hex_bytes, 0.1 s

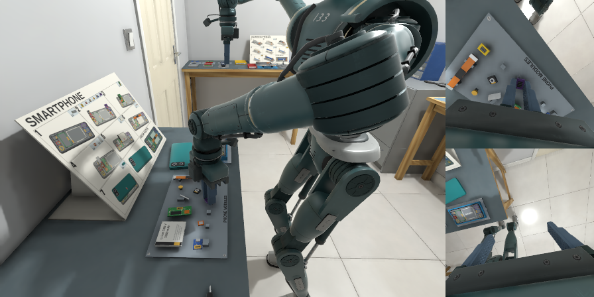R 19 149 1005, 0 100 0, 3 0 100, 110. L -34 404 442, 0 100 0, 54 0 -84, 15. Base. Camera 1280, 0 50 86, 100 0 0

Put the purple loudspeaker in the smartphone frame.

8008008008008008000008018007DF800800800E5B800800800
